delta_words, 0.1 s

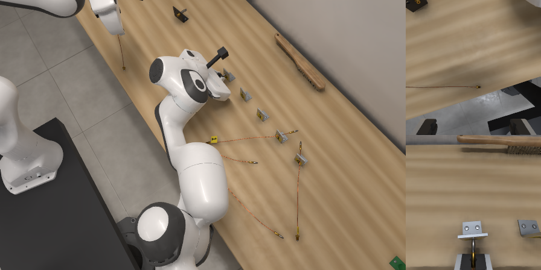R -17 908 612, 60 71 37, 53 -1 -85, 4. L -325 743 729, 9 100 -1, 25 -3 -97, 80. Camera 954, -7 91 40, 100 8 0

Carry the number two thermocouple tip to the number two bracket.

R right 4 up 2 away 3 tipaway 0 close 4
